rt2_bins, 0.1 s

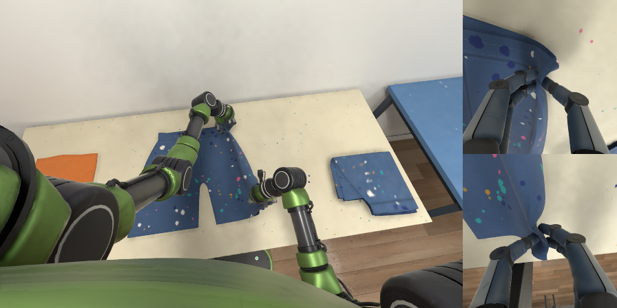R 324 -55 901, 2 -5 -100, 34 -94 5, 0, tips 0 -6 143, 12 6 147, -12 13 142. L 653 151 854, 3 -6 -100, 52 -85 7, 0, tips 0 8 145, 12 -10 146, -12 -8 146. Base. Head 12 63. Camera 95 13 1724, 44 9 -89, 20 -98 0

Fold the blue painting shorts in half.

0 126 133 134 126 127 128 254 128 128 128 128 128 128 128 128 128 127 130 131 127 128 127 255 128 128 128 128 128 128 128 128 128 128 128 128 128 128
